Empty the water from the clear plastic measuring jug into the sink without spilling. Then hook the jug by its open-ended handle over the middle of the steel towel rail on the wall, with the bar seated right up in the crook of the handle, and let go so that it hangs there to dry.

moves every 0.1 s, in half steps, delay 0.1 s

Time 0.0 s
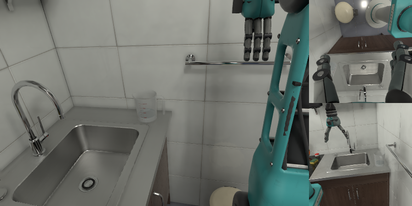C529 R558537378501600499479500402106t500436622i519562623m500562623r481562623

hold
R498504509501506501500t500503500i500496500m500496500r500496500
R494508522504514501500t500507500i500493500m500493500r500493500
R484516545507530501500t500510500i500491500m500491500r500491500
R479520559510542501500t500510499i500490499m500490499r500490499
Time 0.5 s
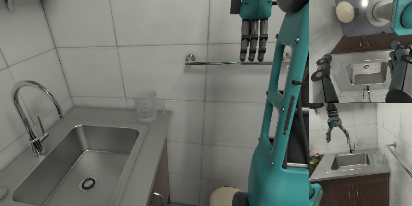C529 R557538381500600501472501404101t500441622i519557624m500557624r481557624

R486514543507530501500t500509499i500490499m500490499r500490499
Rt500508500i500490500m500490500r500490500
Rt500506500i500490500m500490500r500490500
Rt500506500i500489500m500489500r500489500
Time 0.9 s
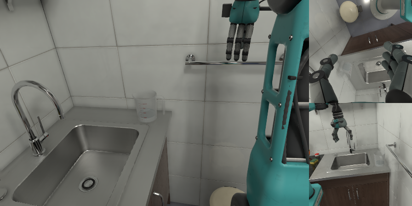C529 R555540388501600505456505410078t500451622i519544623m500544623r481544623

Rt500507500i500495500m500495500r500495500
Rt500508499i500495500m500495500r500495500
Rt500509499i500496500m500496500r500496500
Rt500499500i500499500m500499500r500499500
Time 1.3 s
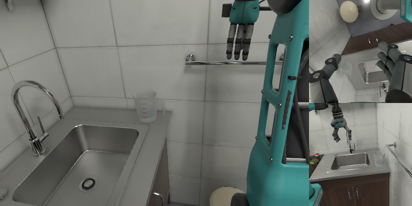C529 R555540388501600505456505410063t500458622i519536623m500536623r481536623

Rt500507500i500494500m500494500r500494500
Rt500499500i500499500m500499500r500499500
Rt500503500i500499500m500499500r500499500
R499502501500502500500t500505500i500497500m500497500r500497500
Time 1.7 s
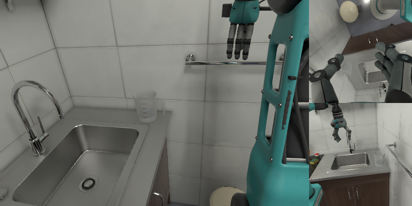C529 R555540388501600505456505410056t500462622i519533623m500533623r481533623

R497502503t500509500i500493500m500493500r500493500
R497502503500502500500t500511500i500490500m500490500r500490500
Rt500512500i500495500m500495500r500495500
Rt500505500i500495500m500495500r500495500
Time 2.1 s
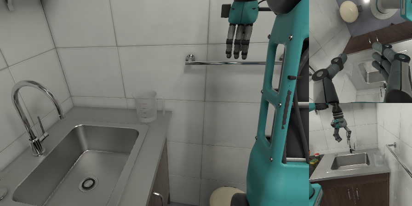C529 R554541388501600505455505411041t500470622i519526623m500526623r481526623

Rt500505500i500496500m500496500r500496500
Rt500505499
Rt500501500i500501500m500501500r500501500
R498504509500506500500t500496500i500505500m500505500r500505500
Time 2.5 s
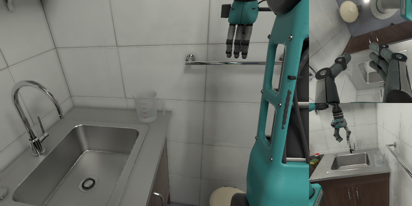C529 R554541388501600505455505411031t500476622i519522623m500522623r481522623

R493508520504516501500t500492500i500509500m500509500r500509500
R487516542509532502500t500490500i500509500m500509500r500509500
R480524562512548505500i500507500m500507500r500507500
R471534581515560508500
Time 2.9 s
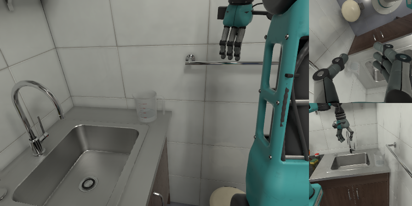C529 R552543394501600509441508420047t500469622i519530623m500530623r481530623

R463540590518570510500
R458544596516574515500
R453544595517574517500
R451544588517572520500
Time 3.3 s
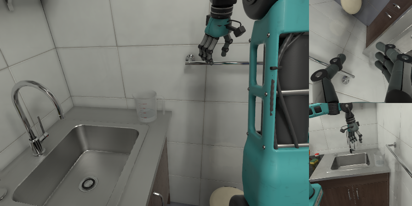C529 R544552414500598519409508459052t500466622i519533623m500533623r481533623

R448544582515568522500
R445546580514566526500
R438550579512566529500
R434552578510568533500
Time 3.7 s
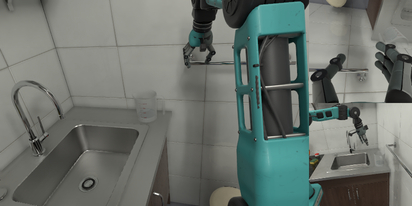C529 R533561431496595530401494508053t500466622i519533623m500533623r481533623

R429556574509568535500
R425558570507568538500
R420560563504566541500
R420560557503562542500
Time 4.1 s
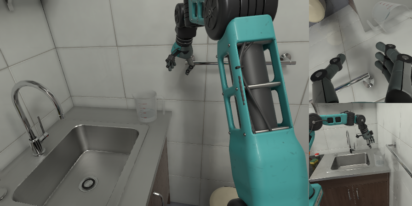C529 R517573446489592537421469553053t500466622i519533623m500533623r481533623

R421560550500558543500
R419562546496556544500
R417564542493556544500
R418566535491546540500
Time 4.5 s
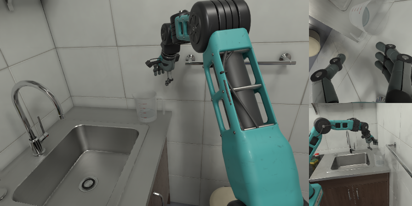C529 R500586456479588542462453579053t500466622i519533623m500533623r481533623

R424562529492534536500
R433554521495522527500
R441546515497512521500
R455536511498506514500
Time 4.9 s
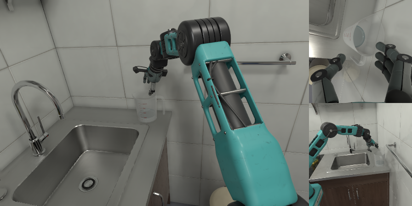C529 R483599462468584543493453588053t500466622i519533623m500533623r481533623

R469524508499504510500
R483514504499502507500
hold
hold
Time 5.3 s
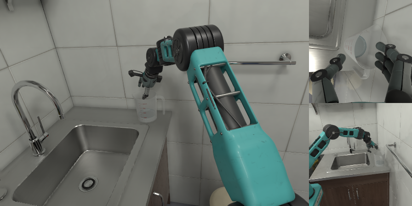C529 R478603463464583543498453588053t500466622i519533623m500533623r481533623

R500500500t500501500
R500508503t500504500i500496500m500496500r500496500
R500520503t500507500i500493500m500493500r500493500
R499536504t500510500i500490500m500490500r500490500
R499546507t500512500i500489500m500489500r500489500
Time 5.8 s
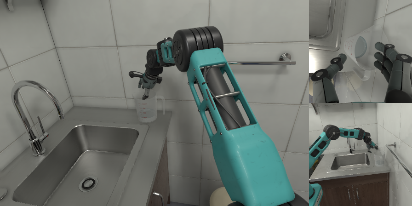C529 R478605463464583543498453588047t500468622i519530623m500530623r481530623

R498554509t500503500i500498500m500498500r500498500
R499554507t500512497i500494499m500494499r500494499
R499550504t500502500i500497500m500497500r500497500
R500544503t500502500i500499500m500499500r500499500
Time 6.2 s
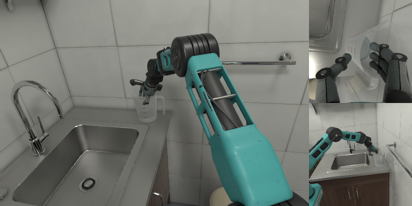C529 R478617465464583543498453588027t500479621i519521623m500521623r481521623

R500536503t500510498i500494499m500494499r500494499
R501530501t500500501i500499500m500499500r500499500
R501518501t500503500i500498500m500498500r500498500
R500512500t500497501
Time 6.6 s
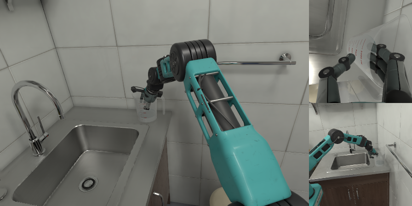C529 R478623465464583543498453588019t500484621i519518623m500518623r481518623

R500506500
hold
hold
Rt500502500i500499500m500499500r500499500
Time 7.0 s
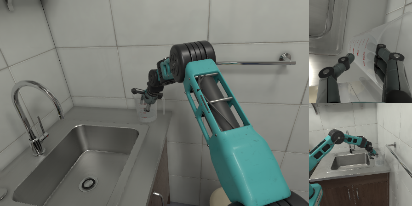C529 R478625465464583543498453588021t500481622i519518623m500517623r481517623

Rt500505500i500495500m500496500r500496500
Rm500496500r500496500
Rt500505500i500501500m500496500r500496500
Rt500505500i500501500m500495500r500495500
Rt500505500
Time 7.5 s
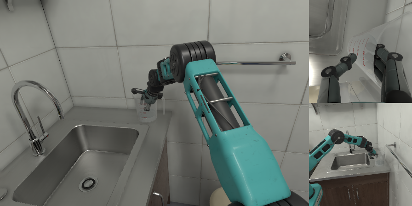C529 R478625465464583543498453588012t500486622i519517623m500513623r481513623

Rt500505500m500495500r500495500
Rt500505500m500495500r500501500
Rt500505500m500495500r500501500
Rt500505500m500497500
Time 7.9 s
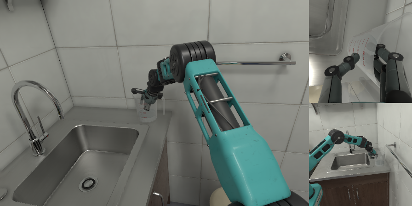C529 R478625465464583543498453588002t500491622i519517623m500508623r481511623

Rt500508496i500494498m500495498r500494498
Rt500516490i500489496m500490495r500488495
Rt500523484i500485494m500485492r500485494
R500498500t500522485i500486495r500488495
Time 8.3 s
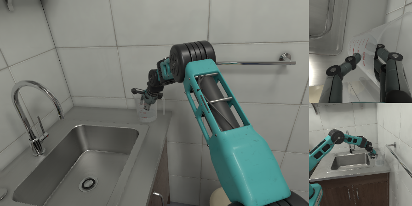C529 R478625465464583543498453588000t500494621i519515623m500507623r481508622

R500496500i500486495
R500488500
R500480497m500486493
R497470489
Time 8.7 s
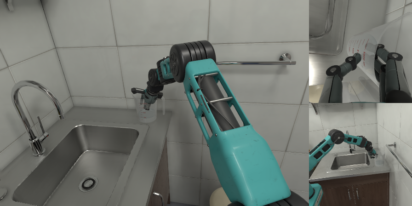C529 R478624465464583542498454589000t500495621i519515623m500507623r481507622

R494464479
R492458466
R492460461
R491466465
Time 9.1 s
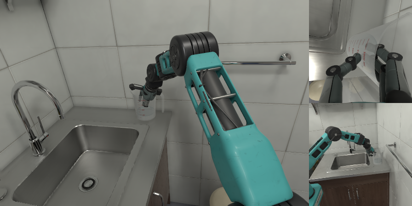C529 R477617460464583543498454589000t500495620i519515623m500507623r481507622

R493478475
R498488487
hold
R501498499503500500500
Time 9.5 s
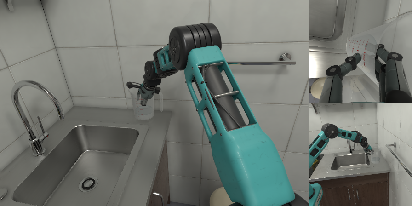C529 R476613456464583543498454589000t500495620i519515623m500507623r481507622

hold
hold
hold
hold
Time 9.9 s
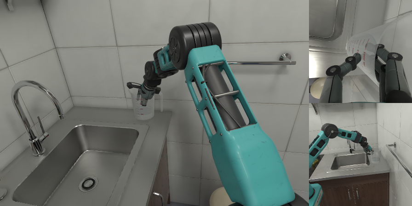C529 R476613455464583543498453588000t500495620i519515623m500507623r481507622

R495494493502494494500
R488492484503486487500
R475486465504474477500
R466482451507466468500
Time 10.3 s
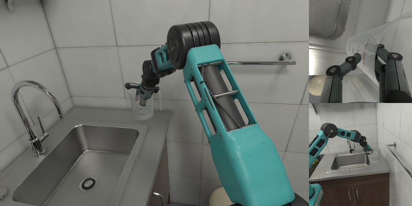C529 R474612453466584542489453587000t500495620i519515623m500507623r481507622

R460476443509458463500
R460478440509456460500t500521487m500485492r500489496
R458478439509456457500
R460480443510456458500
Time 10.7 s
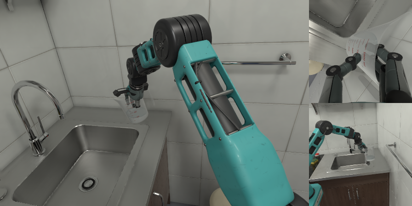C529 R466608441478590538451456575000t500495620i519515623m500507623r481508623

R465486458512458462500
R473492476513462464500
R480500493518464465500i500488496r500487494
R485504505521464468500
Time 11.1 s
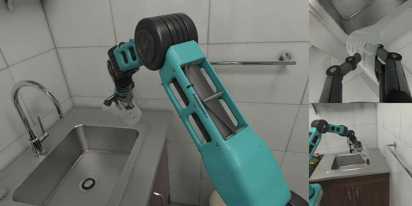C529 R460606434491591541421469553000t500495620i519513622m500507623r481509623

R485506511521464468500
R485504511524464467500
R485506511525468472500
R486508509527472473500i500490497r500485493
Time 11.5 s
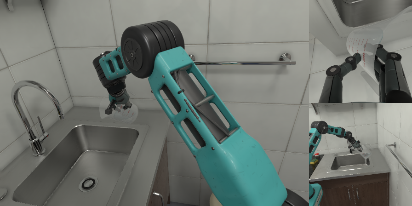C529 R457607436499584554405483525000t500495620i519512622m500507623r481509624

R485508508527476476500
R485508505529480480500
R485510505530482481500
R486510504530482481500i500492497r500483491
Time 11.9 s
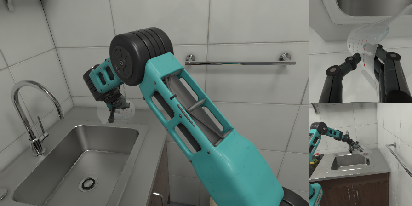C529 R454609438502573569400496507000t500495620i519512622m500507623r481510624

R486508504529482483500
R487508502527484484500
R489508501528484487500
R489508498528484490500
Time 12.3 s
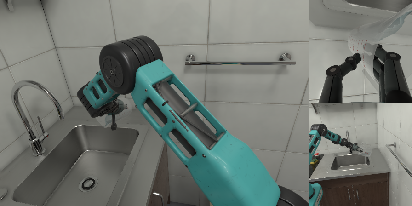C529 R452611439500558582401508494000t500495620i519511622m500507623r481510624

R490506496528486493500
R490506496527486494500
R490508496525484493500
R491508498525484493500
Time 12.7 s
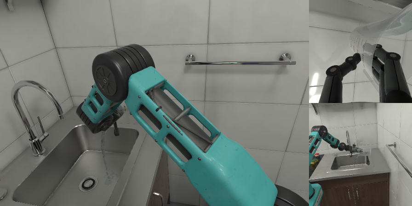C529 R449613439492540591403517484000t500495620i519511622m500507623r481510624

R491508498527484494500t500520488i500494498r500482490
R493510496525482498500
R494510495526480501500
R497510495526478501500
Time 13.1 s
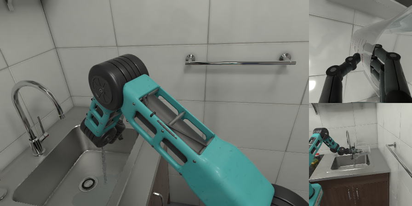C529 R447614438481523595406523475000t500495621i519511622m500506622r481509623

R497512495527478500500
R497510495527480500500
R497508492527484503500
R501506487526490504500
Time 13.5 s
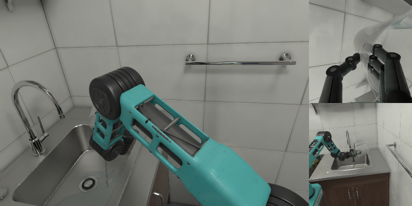C529 R446616437467506594410528467000t500494621i519512622m500506622r481509623

R501504487520494504500
R499500492514498502500
R498500496
R499500499
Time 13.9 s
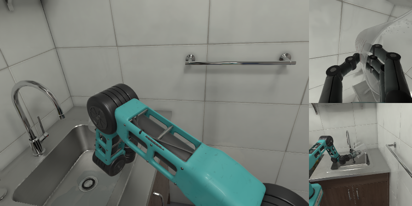C529 R446616434465496593410530467000t500494621i519512622m500506622r481508622

R500500500501500501500
hold
hold
hold
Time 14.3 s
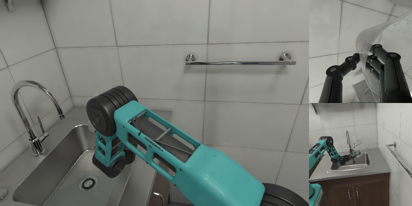C529 R446617434465495593410530468000t500494621i519512622m500506622r481508622

hold
R500494506494500500500
R501488508489500501500
R500478516481500497500
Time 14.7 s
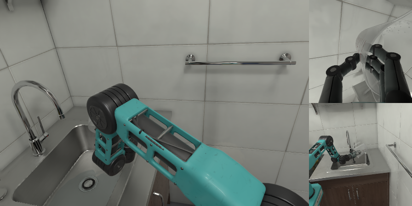C529 R446615435465499594410529467000t500494621i519512622m500506622r481508622

R498474520474498496500
R499464523467498495500
R496460526463496494500
R493458526463494494500
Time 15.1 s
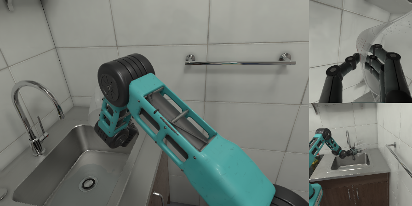C529 R446610439465517592411525462000t500494621i519512622m500506622r481508622

R494460524463494494500
R499460523463496494500
R510458519464498495500
R533458511467502498500
